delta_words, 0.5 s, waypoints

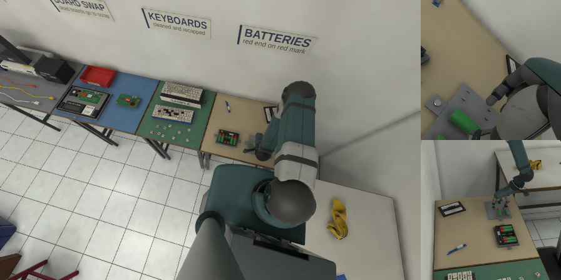R 292 990 384, 6 99 12, 25 -14 96, 25, tips 15 19 124, 15 75 126, 6 43 74. Camera 1040, 0 93 37, 100 0 0

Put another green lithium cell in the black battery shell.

R right 2 down 28 tipaway 0 close 1t500500500i500500500m500500500
